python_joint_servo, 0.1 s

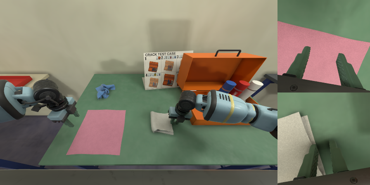R joints 87 48 -90 109 73 -80 69, 435 -221 17, 1 2 -100, -11 -99 -2, 23. L joints 112 70 -105 119 -94 80 -41, 399 344 104, 0 0 -100, 100 -1 0, 49. Torso joints 475. Base. Head 0 44. Camera 148 0 549, 72 0 -70, 0 -100 0
right.servo_j([1.526, 0.839, -1.566, 1.904, 1.267, -1.390, 1.204])
right.gripper.move(0.023)
left.servo_j([1.949, 1.214, -1.833, 2.076, -1.643, 1.394, -0.711])
left.gripper.move(0.049)
torso.move(0.475)
base.move(0.000, 0.000, 0.000)
head.move(0.001, 0.769)

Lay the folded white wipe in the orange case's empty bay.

right.servo_j([1.532, 0.844, -1.562, 1.912, 1.273, -1.397, 1.205])
head.move(0.001, 0.770)
